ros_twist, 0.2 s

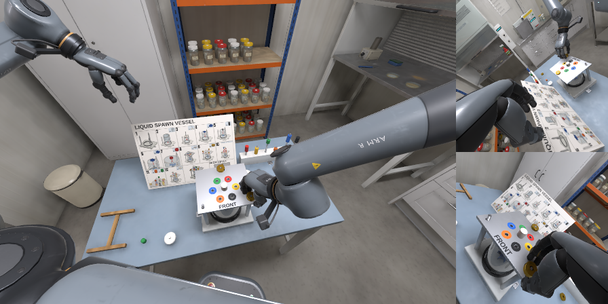R 372 -18 199, 4 3 -100, 76 65 5, 34, tips 16 22 123, 26 72 125, 6 72 125, -13 40 67. L 523 419 412, 0 0 -100, -33 94 0, 40, tips 16 -18 123, 26 -75 125, 6 -75 125, -13 -40 67. Base. Head 10 48. Camera 127 12 670, 66 12 -74, 18 -98 0

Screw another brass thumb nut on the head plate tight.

right_twist: {linear: {x: 0.000, y: 0.000, z: 0.000}, angular: {x: -0.01, y: -0.02, z: 0.05}}
right_gripper: {position: 0.034}
right_thumb: {thumb_x: 0.000, thumb_y: 0.000, thumb_z: 0.000}
right_index: {index_x: 0.000, index_y: 0.000, index_z: 0.000}
right_middle: {middle_x: 0.000, middle_y: 0.000, middle_z: 0.000}
right_ring: {ring_x: 0.000, ring_y: 0.000, ring_z: 0.000}
left_twist: {linear: {x: 0.000, y: 0.000, z: 0.000}, angular: {x: 0.00, y: 0.00, z: 0.00}}
left_gripper: {position: 0.040}
left_thumb: {thumb_x: 0.000, thumb_y: 0.000, thumb_z: 0.000}
left_index: {index_x: 0.000, index_y: 0.000, index_z: 0.000}
left_middle: {middle_x: 0.000, middle_y: 0.000, middle_z: 0.000}
left_ring: {ring_x: 0.000, ring_y: 0.000, ring_z: 0.000}
cmd_vel: {linear: {x: 0.000, y: 0.000}, angular: {z: 0.00}}
head: {pan: 0.00, tilt: 0.00}
